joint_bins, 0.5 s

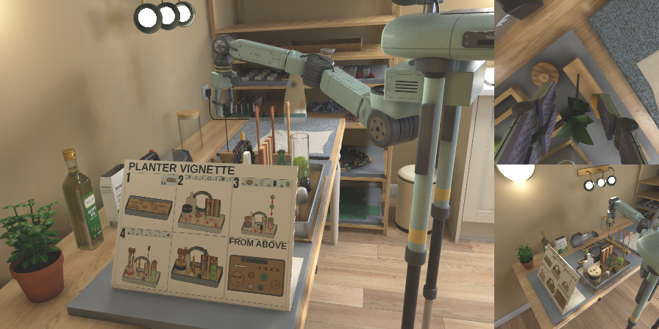R joints 32 109 -86 49 -80 100 -144, 895 -65 237, 9 0 -100, -28 -96 -3, 43. Torso joints 617. Base. Camera -116 1152 625, 56 -74 -37, -81 -58 -7

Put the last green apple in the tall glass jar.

125 131 128 121 129 132 125 107 128 128 128 128
